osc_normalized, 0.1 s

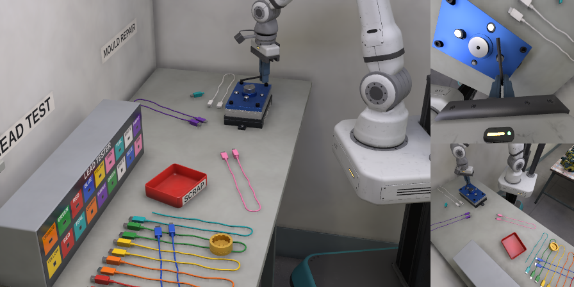R 347 -289 96, 0 0 -100, 29 -96 0, 5. Camera 700 1520 881, -9 -87 -49, -99 11 -1

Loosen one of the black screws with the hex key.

[-0.008, 0.009, 0.000, 0.000, 0.002, 0.325, 1.00]
